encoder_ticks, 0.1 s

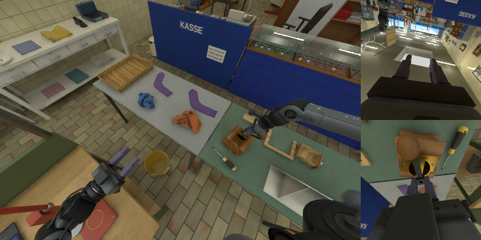R joints 47 97 -74 105 -50 5 -116, 350 -542 207, 20 15 -97, -57 82 1, 22. L joints 3 62 -30 132 -6 14 53, 410 86 431, 42 -90 9, 91 42 0, 48. Torso joints 579. Base. Camera 222 -29 877, 48 -22 -85, -42 -91 0
2579,3152,1207,3240,1482,2104,727,22,2080,2754,1712,3553,1975,2211,2646,48,579,0,0,2048

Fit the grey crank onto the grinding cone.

2571,3145,1200,3231,1495,2100,723,0,2080,2755,1712,3553,1975,2211,2646,48,579,0,0,2048
